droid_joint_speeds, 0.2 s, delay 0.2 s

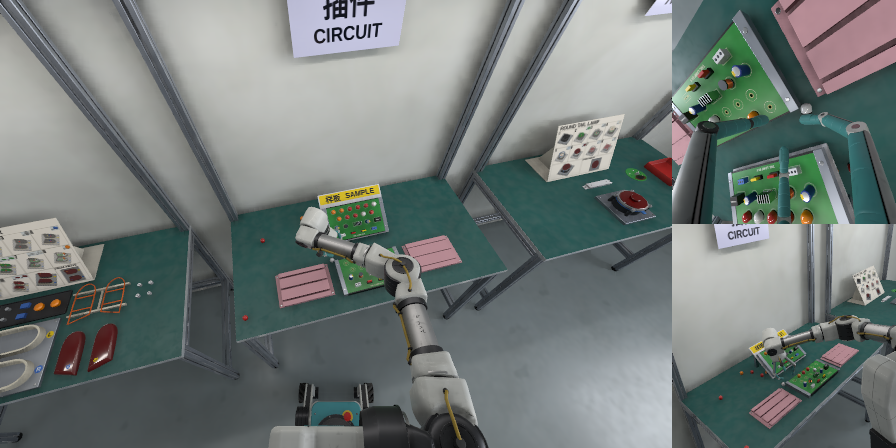R joints 79 2 -97 63 69 -92 20, 681 -12 825, 9 -31 -95, 73 66 -15, 55, tips 0 -33 200, 30 17 199, -29 17 200. Torso joints 366. Base. Camera 77 -3 1882, 58 0 -81, 0 -100 0

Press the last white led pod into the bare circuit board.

[-0.08, 0.12, 0.22, 0.09, 0.04, 0.10, 0.46, 0.93, 0.000, 0.039, -0.008, -0.043, -0.027, -0.013, 0.044, -0.026, -0.013, 0.000, 0.000, 0.000, 0.00]
